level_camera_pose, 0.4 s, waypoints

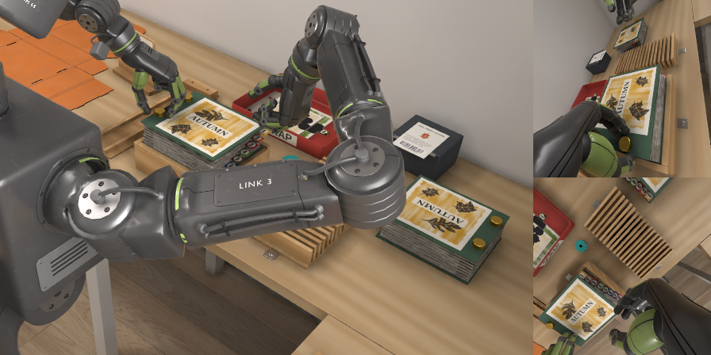R 30 611 987, -75 46 48, 39 89 -25, 21, tips 15 29 124, 24 64 125, 6 65 125, -10 40 66, -21 39 60. L -164 719 1118, 0 100 1, -100 0 -2, 28, tips 15 -25 124, 24 -68 125, 6 -68 125, -10 -41 65, -21 -38 58. Base. Camera 1632, 4 62 79, 100 -7 0
R508653497425546548539589475021t500500500i500500500m500500500r500500500l500500500 L459680530500600501400500498028t500500500i500500500m500500500r500500500l500500500 B500500500

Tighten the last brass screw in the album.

R508653497425546548539589475020i500500499r500500499 L459680529500600500425500434028i500499500m500499500r500501501l500499501
